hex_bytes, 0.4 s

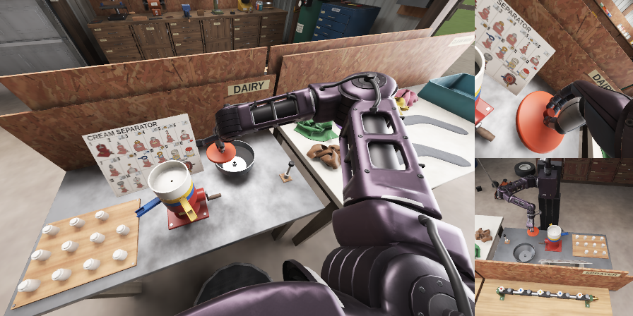R -58 403 383, 0 100 1, -32 -1 95, 10, tips 13 27 104, 20 51 105, 5 49 105, -9 36 47, -18 35 43. Base. Head -18 50. Camera 683, 0 77 64, 100 0 0

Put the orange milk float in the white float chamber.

C787346B880F802510FFF7FB8107F8800800800800800800800800800800800800800800800800800
